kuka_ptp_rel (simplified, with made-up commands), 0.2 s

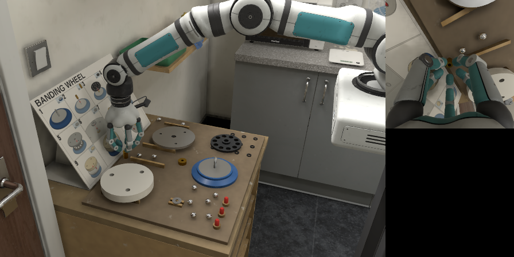R joints -10 74 49 0 57 -91, 762 123 912, 0 0 -100, -20 98 0, 28, tips 0 -23 147, 21 -7 146, 13 18 146, -13 18 146, -21 -7 146. Torso joints 823. Base. Camera 231 990 1562, 28 -81 -51, -94 -34 2

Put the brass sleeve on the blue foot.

PTP_REL {A1 0.01, A2 1.89, A3 -1.34, A4 0.00, A5 -0.56, A6 -0.01}
GRIP(19.1)
SET_thumb({thumb_x 0.0, thumb_y 4.2, thumb_z 0.0})
SET_index({index_x -4.4, index_y 1.0, index_z -0.1})
SET_middle({middle_x -2.3, middle_y -4.2, middle_z -0.1})
SET_ring({ring_x 3.3, ring_y -4.2, ring_z -0.1})
SET_little({little_x 4.4, little_y 2.0, little_z -0.1})
